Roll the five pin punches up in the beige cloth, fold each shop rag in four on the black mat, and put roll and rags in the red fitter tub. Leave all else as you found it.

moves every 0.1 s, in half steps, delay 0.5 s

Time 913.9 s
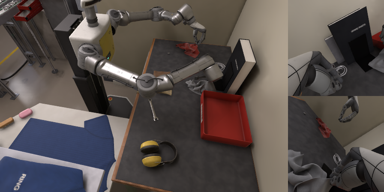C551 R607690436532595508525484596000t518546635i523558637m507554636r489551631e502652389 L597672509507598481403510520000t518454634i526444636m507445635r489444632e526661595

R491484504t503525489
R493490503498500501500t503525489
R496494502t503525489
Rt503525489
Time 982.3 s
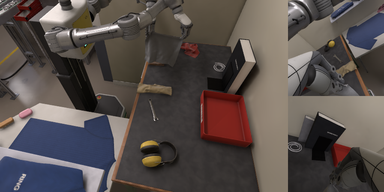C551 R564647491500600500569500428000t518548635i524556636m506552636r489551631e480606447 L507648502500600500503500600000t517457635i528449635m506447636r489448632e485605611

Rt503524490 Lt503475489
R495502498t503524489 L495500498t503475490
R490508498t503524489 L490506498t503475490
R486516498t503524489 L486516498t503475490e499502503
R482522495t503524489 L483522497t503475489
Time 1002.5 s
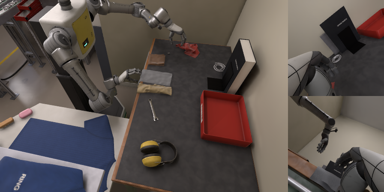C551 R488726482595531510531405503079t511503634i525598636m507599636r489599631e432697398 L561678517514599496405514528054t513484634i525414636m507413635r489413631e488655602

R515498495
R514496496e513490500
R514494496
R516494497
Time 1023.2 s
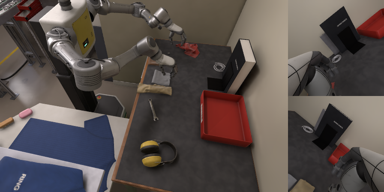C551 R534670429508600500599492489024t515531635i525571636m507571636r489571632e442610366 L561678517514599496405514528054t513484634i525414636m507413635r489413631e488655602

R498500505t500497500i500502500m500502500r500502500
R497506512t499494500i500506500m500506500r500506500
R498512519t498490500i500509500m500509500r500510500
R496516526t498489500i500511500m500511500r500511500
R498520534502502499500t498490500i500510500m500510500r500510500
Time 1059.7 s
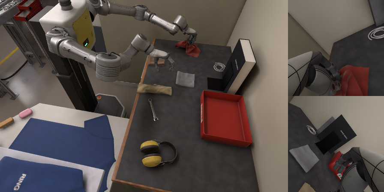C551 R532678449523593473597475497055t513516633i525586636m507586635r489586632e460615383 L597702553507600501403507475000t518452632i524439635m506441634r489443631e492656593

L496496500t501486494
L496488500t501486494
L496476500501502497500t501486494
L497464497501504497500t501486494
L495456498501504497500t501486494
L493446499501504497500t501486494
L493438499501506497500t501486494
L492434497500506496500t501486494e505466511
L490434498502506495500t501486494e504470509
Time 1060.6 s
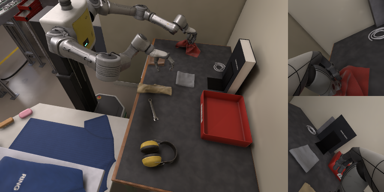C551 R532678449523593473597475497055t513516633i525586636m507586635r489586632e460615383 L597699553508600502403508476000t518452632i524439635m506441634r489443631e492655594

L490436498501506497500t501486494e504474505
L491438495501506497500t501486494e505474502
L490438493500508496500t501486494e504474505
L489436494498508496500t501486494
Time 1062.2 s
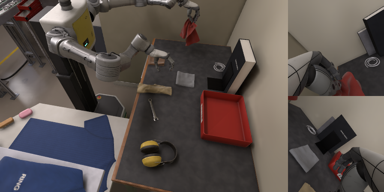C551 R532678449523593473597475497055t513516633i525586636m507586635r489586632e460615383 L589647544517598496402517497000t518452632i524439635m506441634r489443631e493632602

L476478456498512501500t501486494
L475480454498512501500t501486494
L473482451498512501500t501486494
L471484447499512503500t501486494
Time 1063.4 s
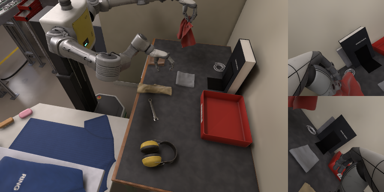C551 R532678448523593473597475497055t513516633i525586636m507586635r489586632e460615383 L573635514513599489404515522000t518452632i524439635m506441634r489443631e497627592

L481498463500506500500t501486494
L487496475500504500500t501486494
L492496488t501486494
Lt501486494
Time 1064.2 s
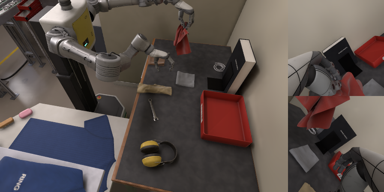C551 R532678448523593473597475497055t513516633i525586636m507586635r489586632e460615383 L564633493510599487407514535000t518452632i524439635m506441634r489443631e501626582

L496498500t501486494
Lt501486494
Lt501486494
Lt501486494
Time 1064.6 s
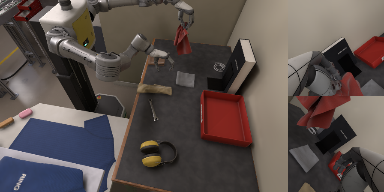C551 R532678448523593473597475497055t513516633i525586636m507586635r489586632e460615383 L564633493510599487407514535000t518452632i524439635m506441634r489443631e501626582

Lt501486494
Lt501486494
Lt501486494
Lt501486494
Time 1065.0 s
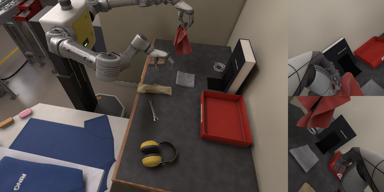C551 R532678448523593473597475497055t513516633i525586636m507586635r489586632e460615383 L564633493510599487407514535000t518452632i524439635m506441634r489443631e501626582

Lt501486494
Lt501486494
Lt501486494
Lt501486494
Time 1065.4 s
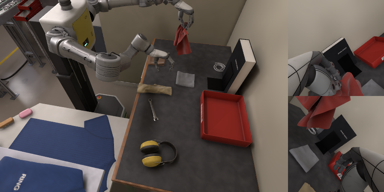C551 R532678448523593473597475497055t513516633i525586636m507586635r489586632e460615383 L564633493510599487407514535000t518452632i524439635m506441634r489443631e501626582

Lt501486494
Lt501486494
Lt501486494
Lt501486494
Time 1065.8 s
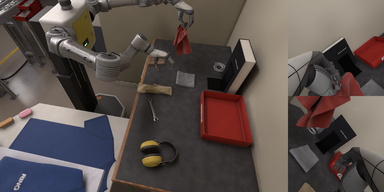C551 R532678448523593473597475497055t513516633i525586636m507586635r489586632e460615383 L564633493510599487407514535000t518452632i524439635m506441634r489443631e501626582

R496498502t500502501i500497500m500498500r500497500 Lt501486494
R496500506497498499500t501505501i500494500m500494500r500494500 L498498501500502500500t501486494
R495502513493496499500t501509500i500491500m500491500r500491500 Lt501486494
R495506518487492501500t502511500i500490500m500489500r500489500 L498498501500504500500t501486494
R494508525485490500500t500501500i500499500m499500500r500495500 L496498502500504500500t501486494
R492510530481488502500t500507499i500495499m500499500r500495500 L496498502500506500500t501486494
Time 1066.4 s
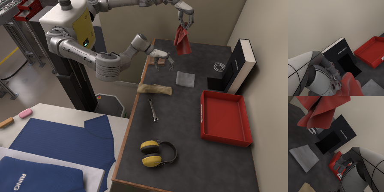C551 R532678448523593473597475497055t513516633i525586636m507586635r489586632e460615383 L564633493510599487407514535000t518452632i524439635m506441634r489443631e501626582

R492510535479486503500t500499500i500498500m500498500 L496498500500506500500t501486494
R492510535477484502500t501504500i500495500 L498498501500506500500t501486494
R493510534477484502500t500503500i500497500m500495500 L498496501499506498500t501486494
R494508536477484504500t500506499i500497499m500499499 L497496499499506498500t501486494
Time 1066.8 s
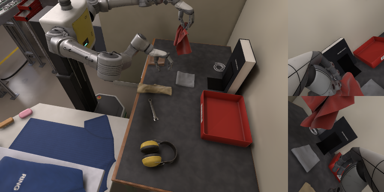C551 R532679451524591468597475502035t514525634i525576636m507576635r489576632e463615387 L564633493510599487408514537000t518452632i524439635m506441634r489443631e501626582

R492508536477486504500t500499500i501500500m500500501e524492548 L496498500500506500500t501486494
R493508534478486501500t500499500i500501500m500501500e522492547 L496498500500506500500t501486494
R495506533478484501500t500505499i500497500m500498500 L497498499500506500500t501486494
R496504535478484501500t501514496i499492498m500495498 L497498499500506500500t501486494
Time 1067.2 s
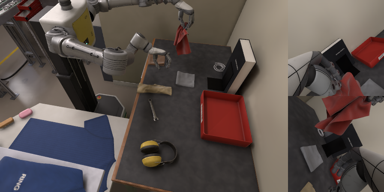C551 R530681458527586456596478517031t515527634i525573635m507575635r489573632e468615395 L564633493509599486410514541000t518452632i524439635m506441634r489443631e501626583

R496504535478486499500t501516496i499492498 L497498499500506500500t501486494
R498504534479486497500t499495502i500503501m500500501 L498498501500506500500t501486494
R500502533479486497500 L498498501500506500500t501486494
R500502533480486496500m500502501 L496498500500506500500t501486494
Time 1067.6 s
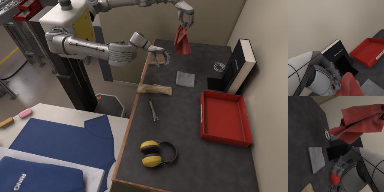C551 R530683465531578445594484531028t515529634i525572635m506574635r489573632e473613405 L564633493509599486412514545000t518452632i524439635m506441634r489443631e500627583

R500502533480486494500e513496547 L496498500500506500500t501486494
R502500532481486491500t500499500e512496550 L497496497500506500500t501486494
R502500532480486489500 L497496499500506500500t501486494
R500500533482484489500 L497498499500506500500t501486494
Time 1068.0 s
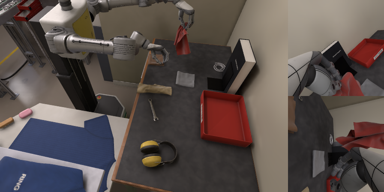C551 R531684473539566436589490544021t516534634i525570635m506571635r489573632e477613415 L564633493508599485414514549000t518452632i524439635m506441634r489443631e500627583

R502500532482484489500 L497498499499506498500t501486494
R502498532482486489500 L497498497499506498500t501486494
R502498532483486486500 L495498498500506500500t501486494
R502498532483486486500e504502542 L496498500500506500500t501486494
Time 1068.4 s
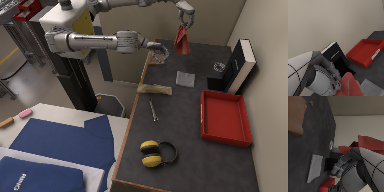C551 R532684480548555432584492553026t515530634i525572636m506572635r489573632e479612425 L564633493507599485416514553000t518452632i524439635m506441634r489443631e500626584

R502498532483486486500e502500548 L497498499500506500500t501486494
R502496532482486484500 L497498497500506500500t501486494
R502494532482486484500 L497496497500506500500t501486494
R503494531483486486500e502520523 L497496497500506500500t501486494e499494498
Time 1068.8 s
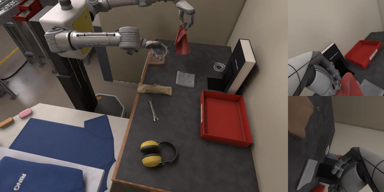C551 R533683487560540431577494563026t515530634i525572636m506572635r489573632e481613434 L564633493507599485419514557000t518452632i524439635m506441634r489443631e500627584

R503494531483486486500e503528512 L497498497500506500500t501486494
R503494525483486488500e502528508 L497498497500504500500t501486494
R502494519487490491500e501520506 L497500497500504500500t501486494
R502496514492492493500e501516502 L497498499t501486494
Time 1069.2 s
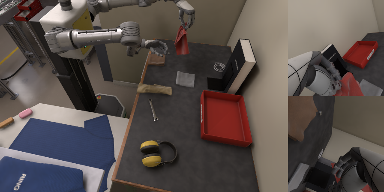C551 R535683495571523433569495572026t515530634i525572636m506572635r489573632e481613444 L564633493506599484422514560000t518452632i524439635m506441634r489443631e500627584

R501496511496494495500e501514497 L497496499500502500500t501486494
Lt501486494
Lt501486494
Lt501486494
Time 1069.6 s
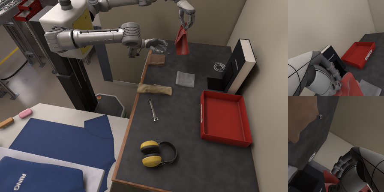C551 R536681501579508439561498579026t515530634i525572636m506572635r489573632e481618447 L564633493505599484424514563000t518452632i524439635m506441634r489443631e500626585

Lt501486494
Lt501486494
Lt501486494
Lt501486494
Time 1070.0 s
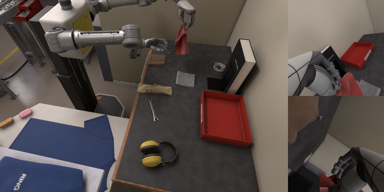C551 R537680504581504441559499581026t515530634i525572636m506572635r489573632e481620447 L564633493505599484425514564000t518452632i524439635m506441634r489443631e500626585

Lt501486494
Lt501486494
Lt501486494
Lt501486494
Lt501486494
Lt501486494
Lt501486494
R499498498499500498500 Lt501486494
R503498497e501510493 Lt501486494
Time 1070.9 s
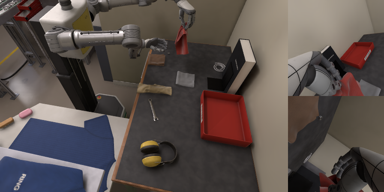C551 R537680504581504441559499581026t515530634i525572636m506572635r489573632e481620447 L564633493505599484425514564000t518452632i524439635m506441634r489443631e500626585

R508496494497502499500e502516486 Lt501486494
R516496491497502497500e501522484 Lt501486494
R521498488498502495500e501526484 Lt501486494
R526496484498502495500e500526480 Lt501486494
R527494483495502494500e499526478 Lt501486494
R527494483495502494500e499516489 Lt501486494
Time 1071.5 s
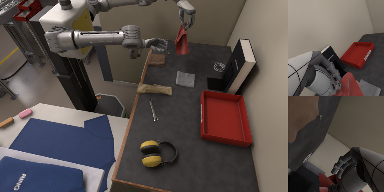C551 R538680503580503441559500581026t515530634i525572636m506572635r489573632e481621446 L564633493505599484425514564000t518452632i524439635m506441634r489443631e500626585

R525498482496502495500e500508496 Lt501486494
R527494481498500495500e500508491 Lt501486494
R525496482498500495500e498518481 Lt501486494
R526496479e498524477 Lt501486494
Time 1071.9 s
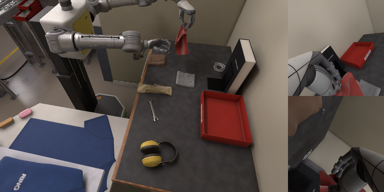C551 R544679500579498439561500579026t515530634i525572636m506572635r489573632e481626442 L564632493505599484425514564000t518452632i524439635m506441634r489443631e500626585

R525496478498500496500 Lt501486494
R524496476497500497500 Lt501486494
R520496477497500497500 Lt501486494
R518496481 Lt501486494
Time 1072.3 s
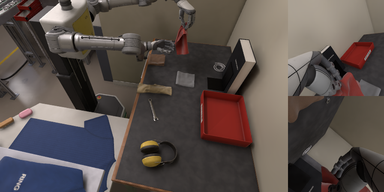C551 R550679497579493438562500579026t515530634i525572636m506572635r489573632e481628439 L564633493505599484425514564000t518452632i524439635m506441634r489443631e500626585

R512498483 Lt501486494
R509496487 Lt501486494
R505498491 Lt501486494
R500498496499500498500 Lt501486494
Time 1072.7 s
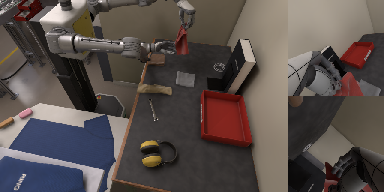C551 R557678492578490438562500578026t515530634i525572636m506572635r489573632e481630436 L564633493505599484425514564000t518452632i524439635m506441634r489443631e500626585

Lt501486494
Lt501486494
Lt501486494
Lt501486494
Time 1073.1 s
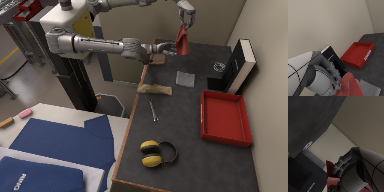C551 R559678490578490438562500578026t515530634i525572636m506572635r489573632e481630434 L564633493505599484425514564000t518452632i524439635m506441634r489443631e500626585

Lt501486494
Lt501486494
Lt501486494
R498496496t500502500i500497500m500497500r500497500 Lt501486494
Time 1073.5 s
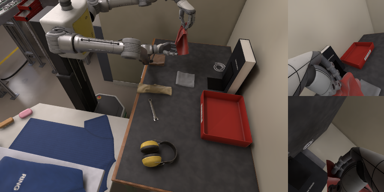C551 R559678490578489438562500578026t515530634i525572636m506572635r489573632e481630435 L564633493505599484425514564000t518452632i524439635m506441634r489443631e500626585

R500496496t500505499i500497499m500499500r500494500 Lt501486494
R499498494t500501500i500499500r500499500 Lt501486494
R499498494t501503500i500497500m500497500r500497500 Lt501486494
R501498493t500503500i500497500m500495500r500497500 Lt501486494
R502496495i500496500 Lt501486494
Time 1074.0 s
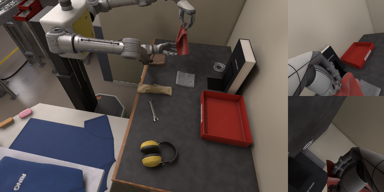C551 R559678490578489438562500578026t515530634i525572636m506572635r489573632e481630434 L564633493505599484425514564000t518452632i524439635m506441634r489443631e500626585

R502496495t501504500i500495500m500495500r500495500 Lt501486494
R501496493t501504500m500495500r500494500 Lt501486494
Ri500495500m500495500r500494500e500498500 Lt501486494
R498498496t501504500i500495500m500495500r500494500 Lt501486494
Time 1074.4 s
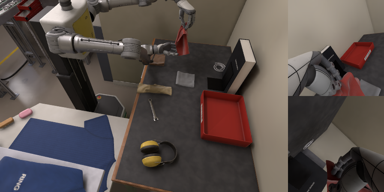C551 R560678489578489438562500578020t516533634i525569635m506569635r489569632e481630434 L564633493505599484425514564000t518452632i524439635m506441634r489443631e500626585

Ri500495500m500495500r500494500 Lt501486494
Rt501503500i500494500m500495500r500494500 Lt501486494
Rt501504500i500494500m500495500r500494499 Lt501486494
Ri500494499m500495500 Lt501486494
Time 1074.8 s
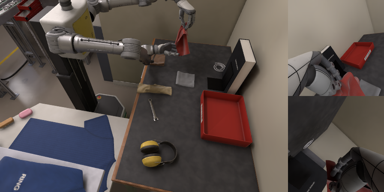C551 R561678488578489438562500578009t516538634i525563635m506563635r489562632e481629433 L564633493505599484425514564000t518452632i524439635m506441634r489443631e500627585

Rt501504501i500494499m500495500 Lt501486494
Rt501505500r500499500 Lt501486494
Rt501507500 Lt501486494
Rt501509498i499496499m500495498 Lt501486494
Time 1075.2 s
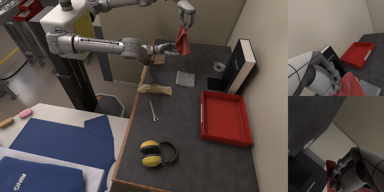C551 R561678488578489438562500578000t517541634i525557636m506557635r489555632e481629434 L564633493505599484425514564000t518452632i524439635m506441634r489443631e500627585

Rt502518494i497491497m499493497 Lt501486494
Rt503527489i496487494m499490495 Lt501486494
Rt504529488i495485494 Lt501486494
Rt504529488 Lt501486494
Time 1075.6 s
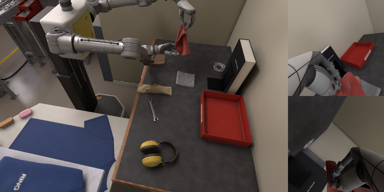C551 R561678488578489438562500578000t517541636i526553635m507554637r489552631e481629434 L564633493505599484425514564000t518452632i524439635m506441634r489443631e500627585

Rt503528489 Lt501486494
Rt503528489i494488495m499490495 Lt501486494
Rt503528489 Lt501486494
Rt503527489 Lt501486494
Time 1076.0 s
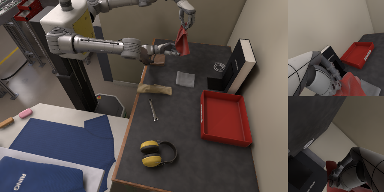C551 R561678488578489438562500578000t517542636i526551635m507553637r489552631e481629434 L564633493505599484425514564000t518452632i524439635m506441634r489443631e500627585

Rt503527488 Lt501486494
Rt503527488i495487494 Lt501486494
Rt503527488 Lt501486494
Rt503528489m498491495 Lt501486494
Rt503528489i494489495 Lt501486494
Rt503528489 Lt501486494
Rt503528489 Lt501486494
Rt503528489 Lt501486494
Rt503528489 Lt501486494
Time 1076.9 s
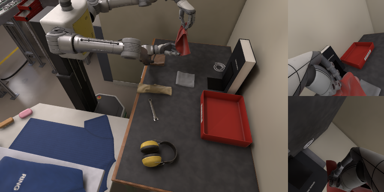C551 R561678488578489438562500578000t517543636i527550634m507553637r489552631e481629434 L564633493505599484425514564000t518452632i524439635m506441634r489443631e500627585

Rt503528489 Lt501486494
Rt503528489 Lt501486494
Rt503528489 Lt501486494
Rt503528489 Lt501486494
Rt503528489 Lt501486494
Rt503528489 Lt501486494
Rt503527489 Lt501486494
Rt503527489 Lt501486494
Rt503527489 Lt501486494
Rt503527489 Lt501486494
Rt503527489 Lt501486494
Rt503527489 Lt501486494
Rt503527489 Lt501486494
Rt503527489 Lt501486494
Rt503527489 Lt501486494
Rt503527489 Lt501486494
Rt503527489 Lt501486494
Rt503527489 Lt501486494
Rt503527489 Lt501486494
Rt503527489 Lt501486494
Rt503527489 Lt501486494
Rt503527489 Lt501486494
Rt503527489 Lt501486494
Rt503527489 Lt501486494
Rt503527489 Lt501486494
Rt503527489 Lt501486494
Rt503527489 Lt501486494
Rt503527489 Lt501486494
Rt503527489 Lt501486494
Rt503527489 Lt501486494
Rt503527489 Lt501486494
Rt503527489 Lt501486494
Rt503527489 Lt501486494
Rt503527489 Lt501486494
Rt503527489 Lt501486494
Rt503527489 Lt501486494
Rt503527489 Lt501486494
Rt503527489 Lt501486494
Rt503527489 Lt501486494
Rt503527489 Lt501486494
Rt503527489 Lt501486494
Rt503527489 Lt501486494
Rt503527489 Lt501486494
Rt503527489 Lt501486494
Rt503527489 Lt501486494
Rt503527489 Lt501486494
Rt503527489 Lt501486494
Rt503527489 Lt501486494
Rt503527489 Lt501486494
Rt503527489 Lt501486494
Rt503527489 Lt501486494
Rt503527489 Lt501486494
Rt503527489 Lt501486494
R494496496503500501500t503527489 L497498497502502499500t501486494
R490492492504500505500t503527489 L497498499t501486494
R483486488505502506500t503527489 L499498498501504497500t501486494
R477480484509504509500t503527489 L500498500501508497500t501486494
R473476479512506512500t503527489 L502498499501510497500t501486494
R469472475513506514500t503527489 L502496499501510497500t501486494
R468468473514506516500t503527489 L502496499503512497500t501486494
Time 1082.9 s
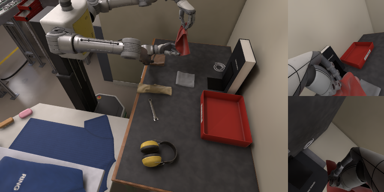C551 R560678487578492438562500578000t517544636i527551635m507554637r489552631e481628432 L564633493505599485425514565000t518452632i524439635m506441634r489443631e500626585

R469466475515506518500t503527489e490468465 L503496501504512498500t501486494
R469466477515506518500t503527489e490464469 L504498500504512498500t501486494
R472466478514508516500t503527489 L503498501503512497500t501486494
R476464480516508515500t503527489 L503498503503512497500t501486494
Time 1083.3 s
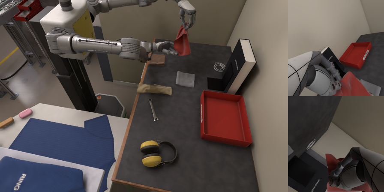C551 R554673482576506435565499576000t517544636i527551635m507554637r489552631e480623425 L565633494506599485431515571000t518452632i524439635m506441634r489443631e500626584

R478466481516508517500t503527489 L503500503503512497500t501486494
R483464481516508517500t503527489 L503498501503512497500t501486494
R485464482516508515500t503527489 L503498501503510497500t501486494
R487464486516508515500t503527489 L501498502502510495500t501486494
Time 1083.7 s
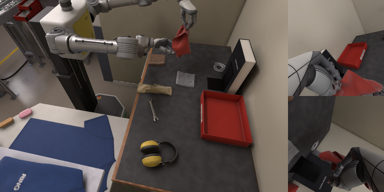C551 R548667478571522433568500573000t517544636i527551635m507554637r489552631e478615417 L567633494507599487438514577000t518452632i524439635m506441634r489443631e500625584

R489464490517508514500t503527489e488472483 L501498502502510495500t501486494
R491462489517508514500t503527489 L502500504501510497500t501486494
R490462487517508514500t503527489 L501500502501510497500t501486494
R492462486517508514500t503527489 L503500501502510495500t501486494
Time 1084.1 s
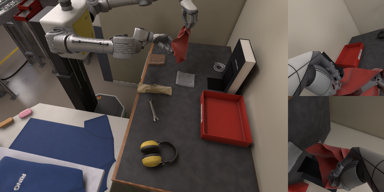C551 R544660474564539433572500569000t517544636i527551634m507554637r489552631e475610410 L568633495508599488446514583000t518452632i524439635m506441634r489443631e500625583

R492462488519510513500t503527489 L503502501502510495500t501486494
R492462488519510513500t503527489 L501502502500510496500t501486494
R492462488518510511500t503527489 L501504502500510496500t501486494
R493460490518510511500t503527489 L502504504500508496500t501486494
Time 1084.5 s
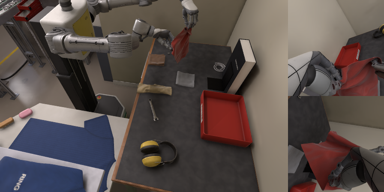C551 R543654472556552436576499565000t517544636i527551634m507554637r489552631e472604406 L569633496510599489452515586000t518452632i524439635m506441634r489443631e501625583

R493460490518510511500t503527489 L502504504500508496500t501486494
R495460489518510511500t503527489e488476492 L502504504500508496500t501486494
R495460489519510513500t503527489r500494497e488476492 L502506504502508495500t501486494
R495458489519512513500t503527489 L500506504502510495500t501486494
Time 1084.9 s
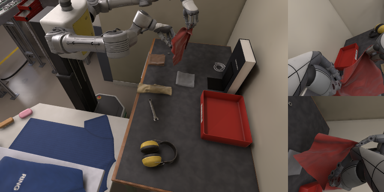C551 R541647470546566440580498560000t517544636i527551634m507554637r489553632e469600402 L570634496512599488459516590000t518452632i524439635m506441634r489443631e501626582

R496458491518512511500t503527489r500493497 L500506504502510495500t501487494
R497462493516510510500t503527489 L502508505502508495500t501487494
R498466492515508509500t503527489 L503508507500506496500t501487494
R498472490511508506500t503527489 L503506507501504497500t501487494
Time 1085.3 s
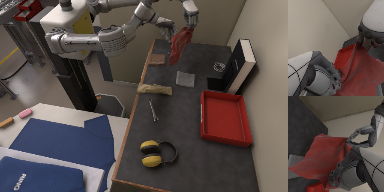C551 R540639469535577447584498554000t517544636i527551634m507554637r489556633e466594399 L571635497515598488465517592000t518451632i524439635m506441634r489443631e501627583

R496478491509508505500t503527488 L502504508503502497500t501487494i498514495
R497484493t503527488 L502504508503502497500t501487494
Rt503527489 L502504508t500488494
Rt503527489 Lt501487494
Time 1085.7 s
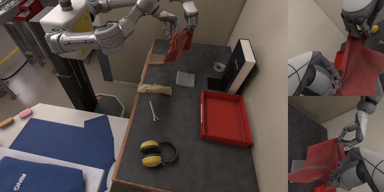C551 R540632468525586456587500548000t517544636i527551634m507554637r489559634e464591399 L572637497517598486472518594000t519451631i525438635m506441634r489443631e500628583

Rt503527489 Lt501487494
Rt503527489 Lt501487494
Rt503527489 Lt501487494
Rt503527489 Lt501487494
